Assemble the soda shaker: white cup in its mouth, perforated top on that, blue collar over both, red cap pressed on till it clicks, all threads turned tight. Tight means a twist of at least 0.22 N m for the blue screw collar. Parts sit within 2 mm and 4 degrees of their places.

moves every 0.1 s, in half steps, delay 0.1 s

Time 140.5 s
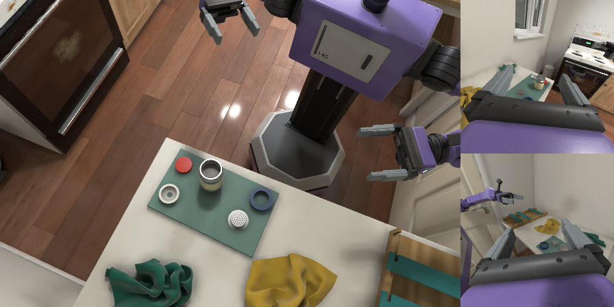C566 R510644395543507410412483457094e508678516 L578652321400507495495500600094e710670349

hold
B505500495
B517500483
B534499467
R492504492 B547498454
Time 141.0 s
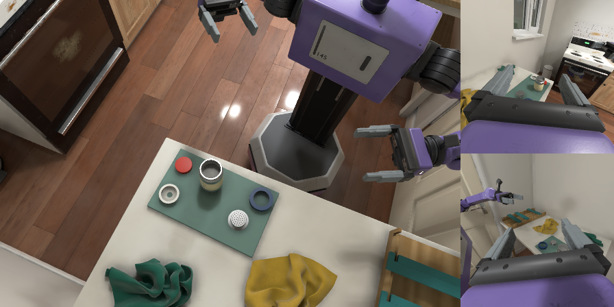C566 R508643395540507409410482459094e508678515 L573652320400507498498500600094e707670345

L488506491 B554498448
B552498450
B544498457
B530499470
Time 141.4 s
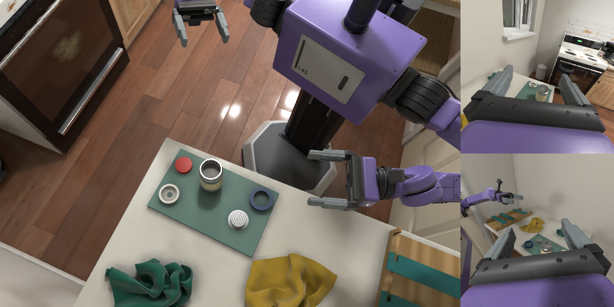C566 R488644391527507404405483472094e507678512 L543653307401508512512499599094e682669316

hold
L509496505
R509496505
L506498502
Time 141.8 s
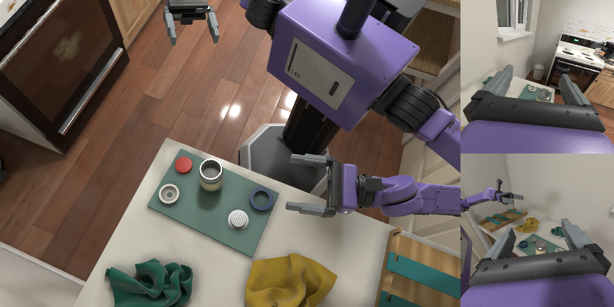C566 R484644392523507403405483476094e507678511 L536652306402507516516500599094e671669305

hold
hold
hold
hold
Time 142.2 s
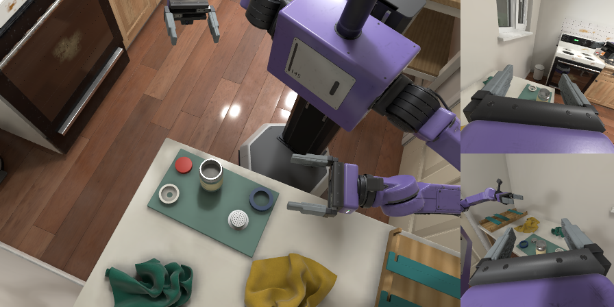C566 R484644391523507403405483476094e507678510 L536653305402508516516499599094e671670306

R502498501 L502498501
R500490500e500490500 L500490500e500490500
R498474499e500474500 L498474499e500474500
R500454500e498456499 L500454500e500456500
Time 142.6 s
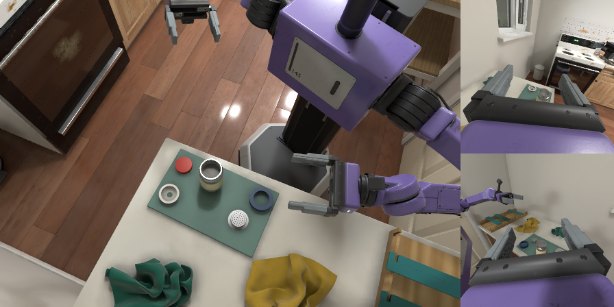C566 R485643392523507403405483476094e507678510 L536652306402507516516500599094e671669306

R502438501e494446498 L502438501e499444498
R502440501e496446499 L502440501e499446498
R500444500e496448499 L500444500e499448498
R498452499e500454500 L498452499e498454499
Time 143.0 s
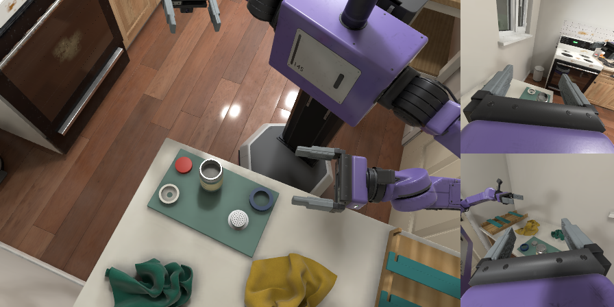C566 R485633392523507403405482476094e506670510 L536642306402507516516499599094e671661306

R498450499e500450500 L500450500e500450500
R500454500e504450501 L500454500e502450501
R500464500e508456502 L500466500e501456502
L500482500
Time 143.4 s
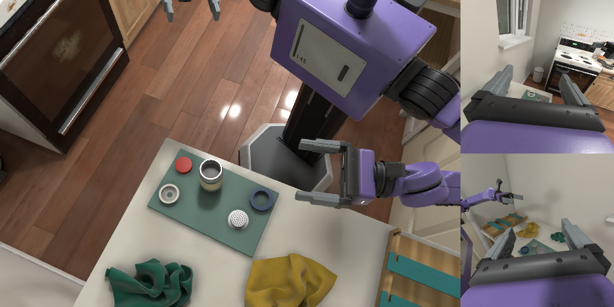C566 R485625392523507403405483476094e506662510 L536634306402507516516500599094e671653306

R500494500
hold
hold
hold
R496518484498498499489
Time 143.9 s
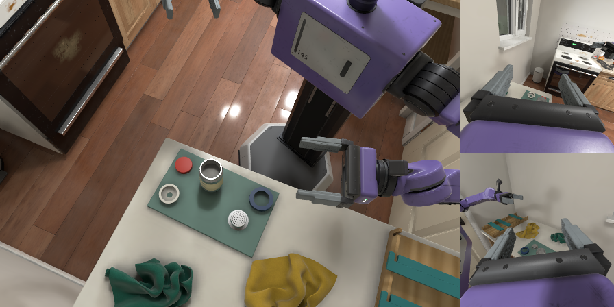C566 R485624392523507403405483476094e507659510 L536633306402507516516500599094e671650306

R491540466497496497500
R481566441493490494500 L500500500
R473580424490484491500
R470588413489482489500
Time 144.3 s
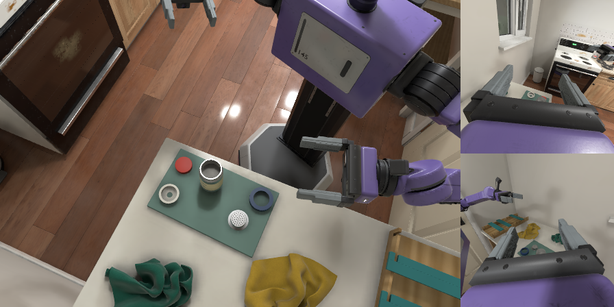C566 R483629387526505404405483474083e504658509 L536633306402507516516500599094e671650306

R467592408491484487500
R465594408495488486500
R463596407499492487500
R463598407505496491500
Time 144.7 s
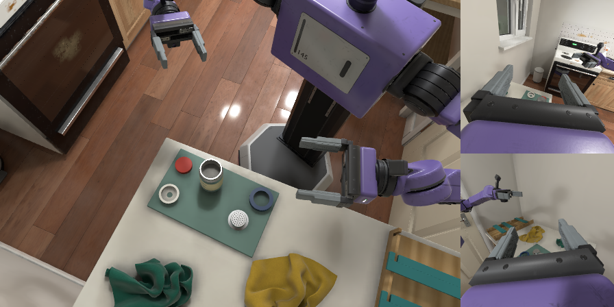C566 R478644372536497407407488465083e489655501 L536633306402507516516500599094e671650306

R462600405508500492500
R462602405514504494500
R463604407518510495500
R466610410524514496500e441464397
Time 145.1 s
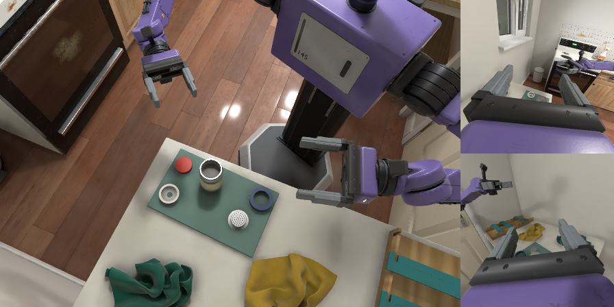C566 R471662355538499407407495463083e470642482 L536633306402507516516500599094e671650306

R470614413528518497500
R472618420534522499500
R475618425537526500500
R477616434539528502500
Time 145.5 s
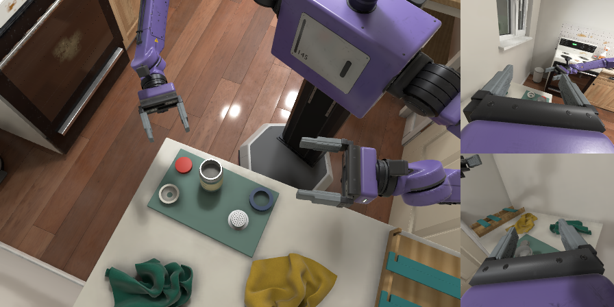C566 R466679342530511405405501470083e464640470 L536633306402507516516500599094e671650306

R480610443541530503500
R486604453541530503500
R488598461541530503500
R490594468541530503500
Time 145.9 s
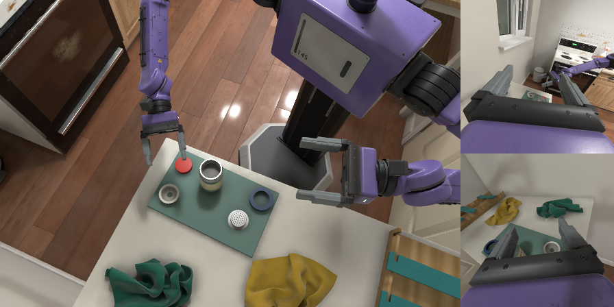C566 R463698332515532407401505486083e461642458 L536633306402507516516500599094e671650306

R491590473540530505500
R490586475540530505500
R491582479538530504500
R489582478534526505500
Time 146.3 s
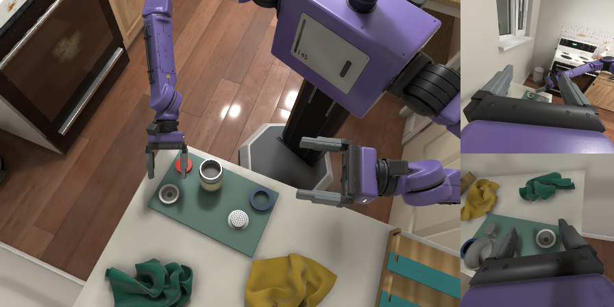C566 R462714327500553415400505503083e460649449 L536633306402507516516500599094e671650306

R493580479528522503500
R495566482520516503500
R497546487
R498524493
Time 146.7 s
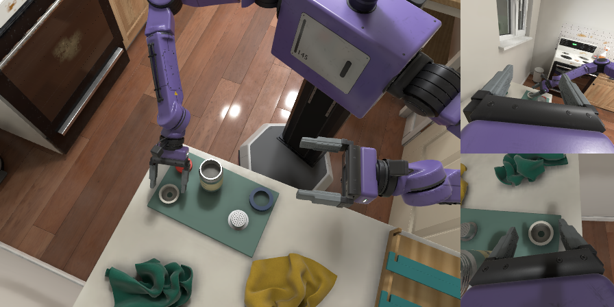C566 R460727323488567427401501517083e460654439 L536633306402507516516500599094e671650306

hold
hold
hold
R500500500
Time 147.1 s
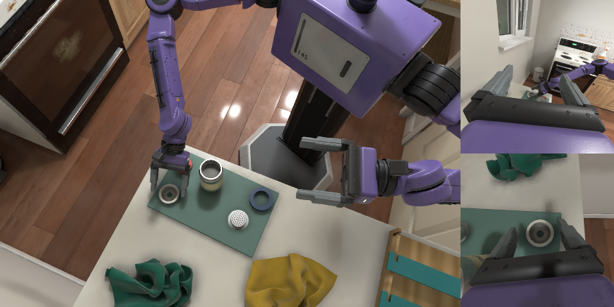C566 R460730322486568428402500519083e460655437 L536633306402507516516500599094e671650306

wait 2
R497510495
R495520488502500501500
R495526488
R496522491
R499514498
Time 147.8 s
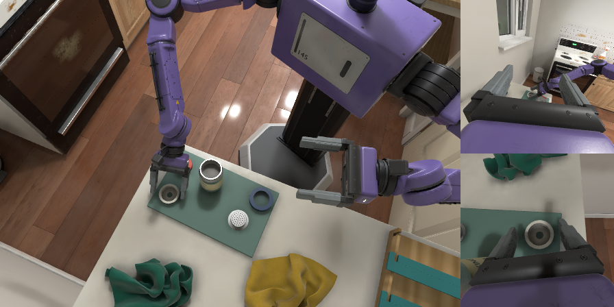C566 R459733321486569429402500519083e461656434 L536633306402507516516500599094e671650306

hold
hold
R500500500500500500475
hold
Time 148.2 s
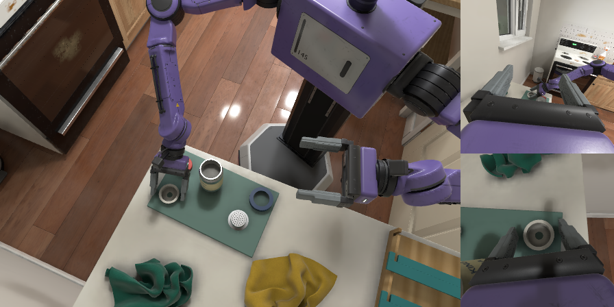C566 R459735321486569429402500519083e461657434 L536633306402507516516500599094e671650306

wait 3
R500500500500500500495
hold
hold
R503482505
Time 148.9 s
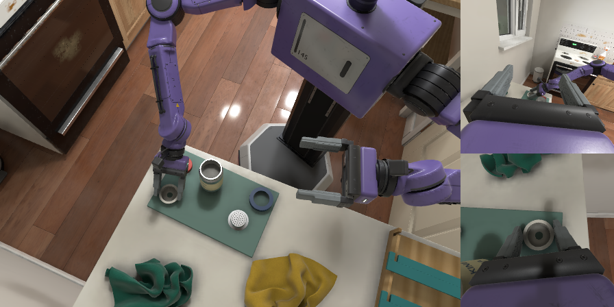C566 R459735321486569429402500519062e461657434 L536633306402507516516500599094e671650306

R507464512500496500500
R518436532500488500500
R533418555500480500500
R548408573500472500500
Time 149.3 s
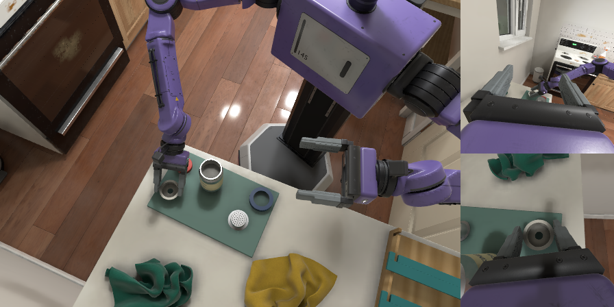C566 R461726325490569428401499514062e460651439 L536633305402507516516500599094e671650306

R559408587501470498500
R567412591501468498500
R571418590501468498500
R574428578501470498500
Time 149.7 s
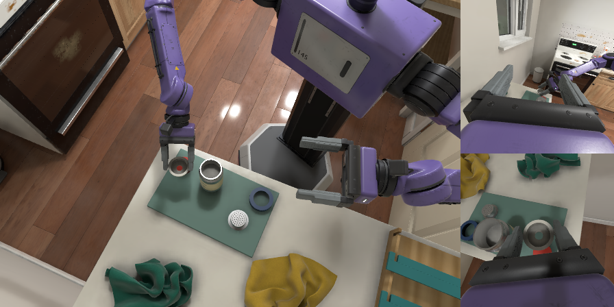C566 R470713337500569427400499499062e460642451 L536633306402507516516500599094e671650306

R574440562501474498500
R561458535501482498500
R544476512
hold
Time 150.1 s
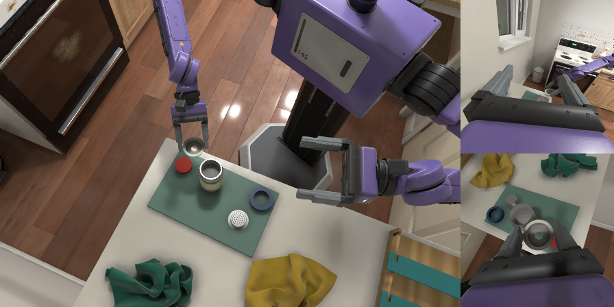C566 R481703347510569428401500486062e463637464 L536633306402507516516500599094e671650306

hold
R502500499
hold
hold
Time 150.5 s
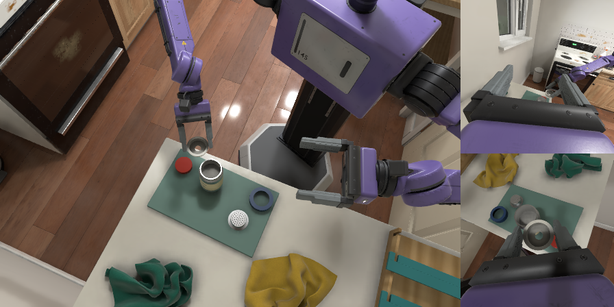C566 R483702346511569428401500485062e463636464 L536633306402507516516500599094e671650306

hold
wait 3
R510498486
R521498470
R535500449
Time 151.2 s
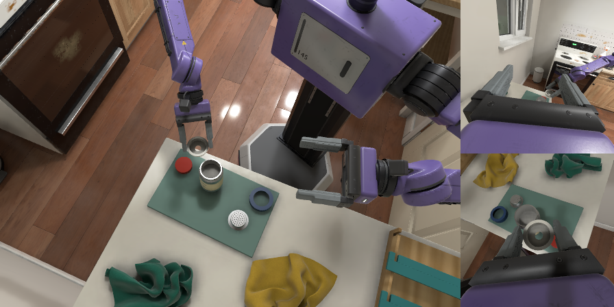C566 R483702346511569428401500485062e462636463 L536633306402507516516500599094e671650306

R542502437
R542506437
R538510446
R525512463
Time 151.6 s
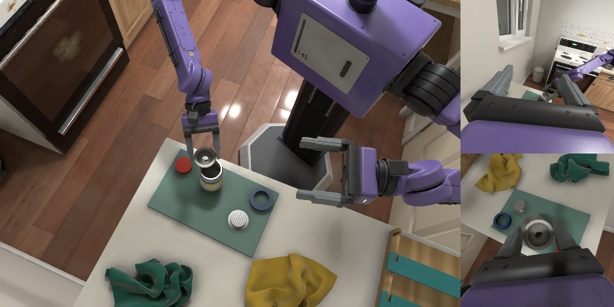C566 R490703337511569429401500485062e460635451 L536633305402507516516500599094e671650306

R514514479
R505516491
R502518499
R500520500
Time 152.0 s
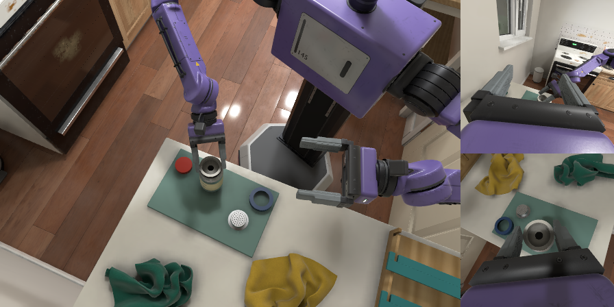C566 R493705332511569428401500485062e460636444 L536633306402507516516500599094e671650306

R500518500499500502521
hold
hold
hold
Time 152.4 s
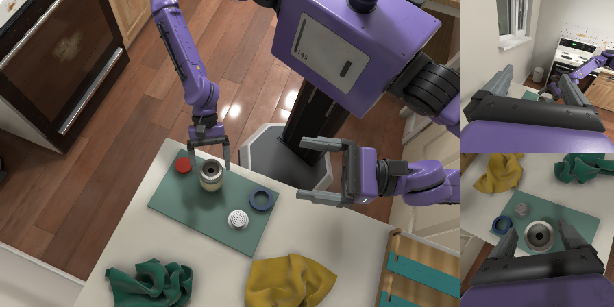C566 R493708332511569428401500485083e459638444 L536633306402507516516500599094e671650306

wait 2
R505482495500502500500
R516464488500506500500
R537456464500514500500
R556466445500522500484
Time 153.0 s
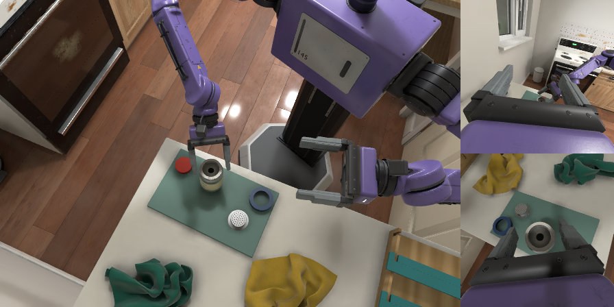C566 R493706331510569428401500486083e460637443 L536633306402507516516500599094e671650306

R572494426500528500500
R575520417500532500500
R571548416500534500500
R561566419498534499500
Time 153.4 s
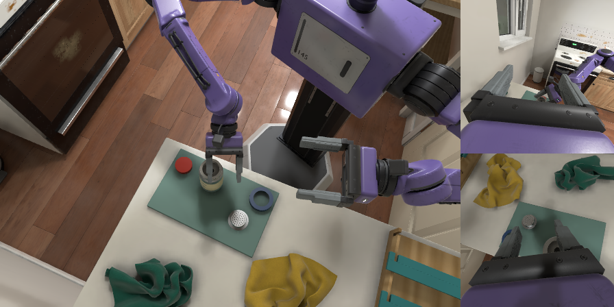C566 R504704321500569428400500500067e461639427 L536633306402507516516500599094e671650306

R549586428498534499500
R536596437498534499500
R519596451498530499500
R508586465500524500500
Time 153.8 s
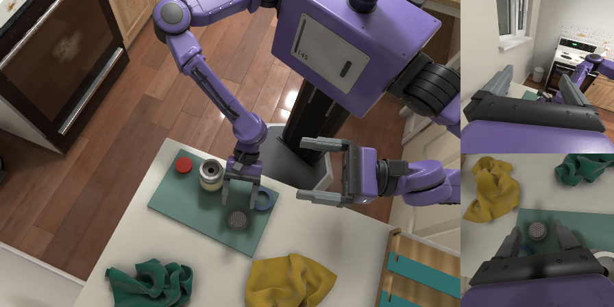C566 R512716308486569429402500519067e469648407 L536633306402507516516500599094e671650306

R500566477499514502500
R497546487
hold
hold
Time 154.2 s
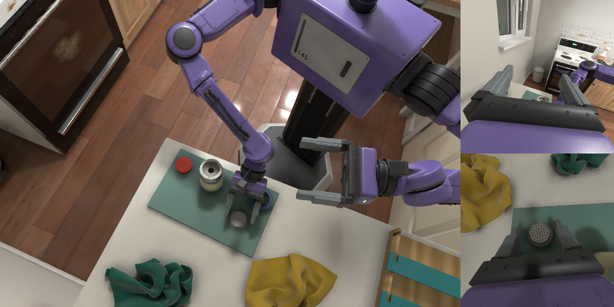C566 R513728302478569431405500530067e476657399 L536633305402507516516500599094e671650306

hold
hold
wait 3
R497514495
R494526490
